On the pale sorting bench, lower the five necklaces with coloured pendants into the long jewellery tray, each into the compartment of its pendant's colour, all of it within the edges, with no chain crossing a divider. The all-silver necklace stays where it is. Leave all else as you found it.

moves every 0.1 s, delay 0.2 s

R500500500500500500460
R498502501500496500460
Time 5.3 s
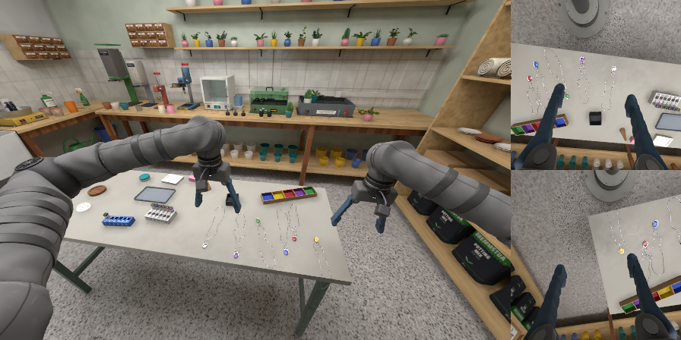C534 R584619338500600500402500520124e633570273 L469607349500600500402500520124e392555319

R496505502500489500460
R493510504500482500460
R490513505500477500460
R487516506500475500460
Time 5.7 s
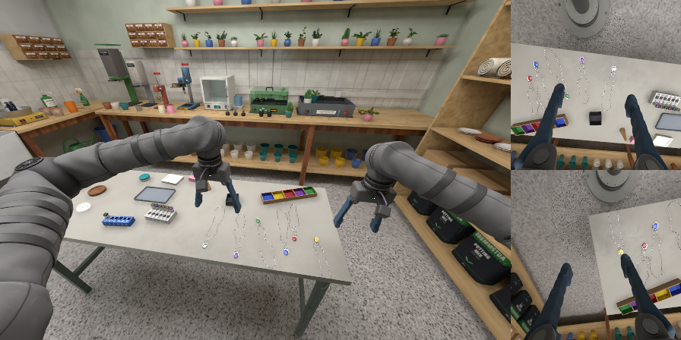C534 R583619338500600500401500514087e633570273 L469607349500600500402500520124e392555319

R486517507500474500460
R486517507500474500460
R486517507500473500480e486523508
R486517507501473500500
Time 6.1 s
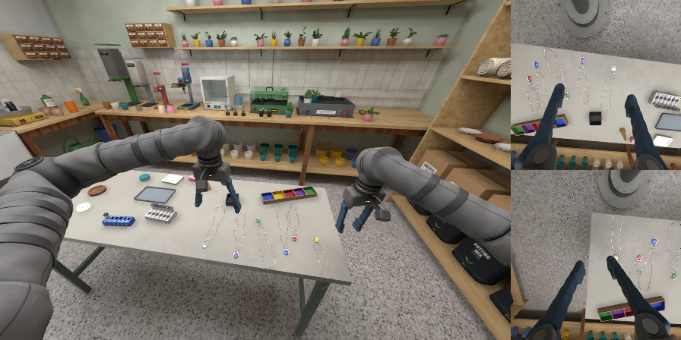C534 R579624340500600500401500486036e630575276 L469607349500600500402500520124e392555319

R485518507501473500500
R486518507500474500500
R486517507500474500500
R486517507500474500500
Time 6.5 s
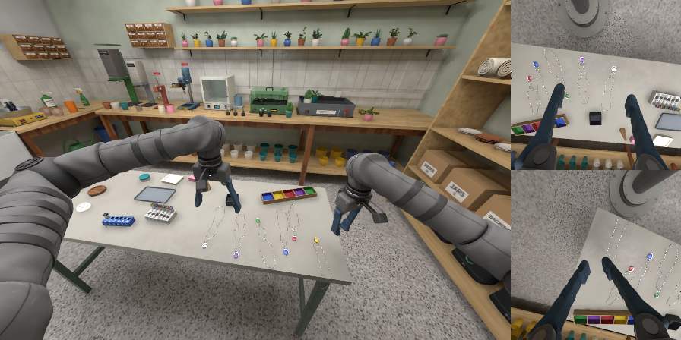C534 R574630343500600500411500454026e624583279 L469607349500600500402500520124e392555319

R486518507501474500500
R485518507501474500500e483522505
R486518507501474500500e482523505
R486517507500474500500e481522505
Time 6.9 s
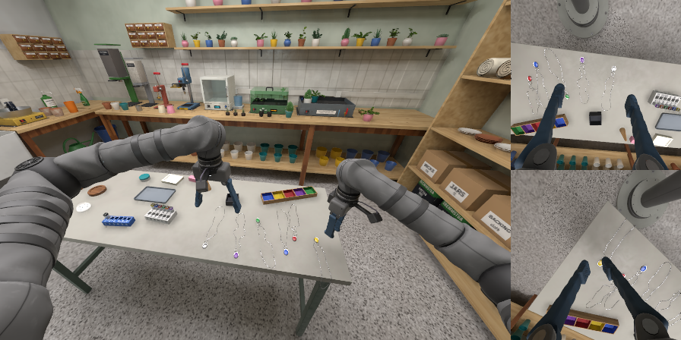C534 R570636345500600500428500431026e620589281 L469607349500600500402500520124e392555319

R486517507500474500500
R485517507500473500500
R486518507501473499500
R486518506501473499500
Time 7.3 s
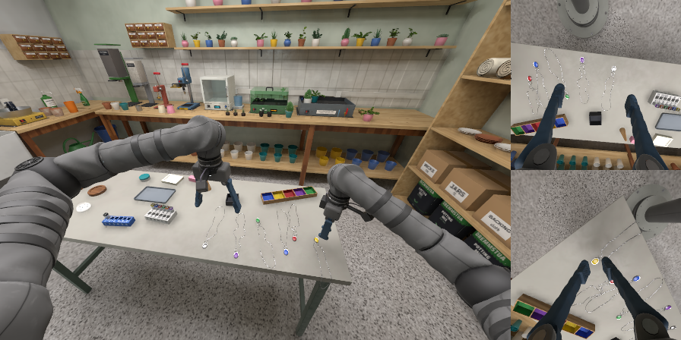C534 R566641347499600499447499415026e615595282 L469607349500600500402500520124e392555319

R486517507501474500500
R487516506500474500500e481519502
R488514506500474500500
R491511504500478500500
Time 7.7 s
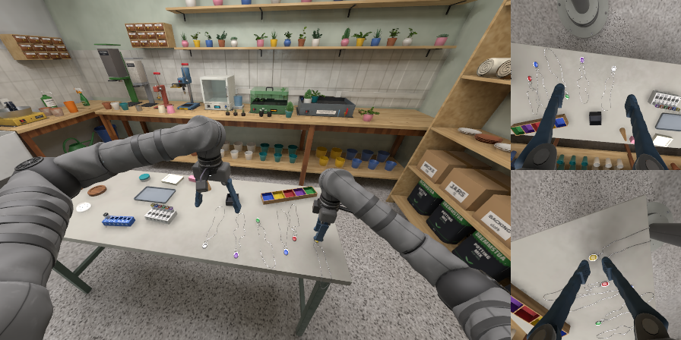C534 R561646349500600500475500403026e609600283 L469607349500600500402500520124e392555319

R495507503501483500500
R497503501501490500500
hold
hold
